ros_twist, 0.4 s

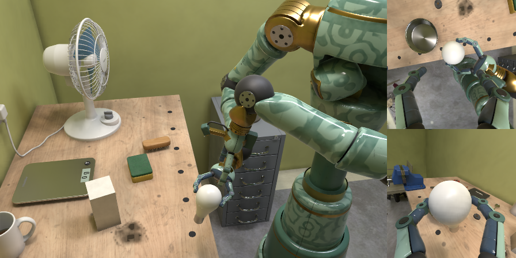R 369 -163 194, 99 14 -5, 15 -96 23, 49, tips 0 -32 97, 0 28 97. L 358 -141 273, 19 -20 -96, -86 -51 -7, 66, tips 0 39 96, 0 -38 97. Camera 788 104 717, -66 -48 -57, -59 81 0

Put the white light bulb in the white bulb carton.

right_twist: {linear: {x: 0.000, y: 0.000, z: 0.000}, angular: {x: 0.00, y: 0.00, z: 0.00}}
right_gripper: {position: 0.034}
right_thumb: {thumb_x: 0.000, thumb_y: 0.000, thumb_z: 0.000}
right_index: {index_x: 0.000, index_y: 0.000, index_z: 0.000}
left_twist: {linear: {x: 0.017, y: -0.024, z: -0.090}, angular: {x: 0.00, y: 0.00, z: 0.00}}
left_gripper: {position: 0.059}
left_thumb: {thumb_x: 0.000, thumb_y: -0.007, thumb_z: 0.000}
left_index: {index_x: 0.000, index_y: 0.005, index_z: -0.001}
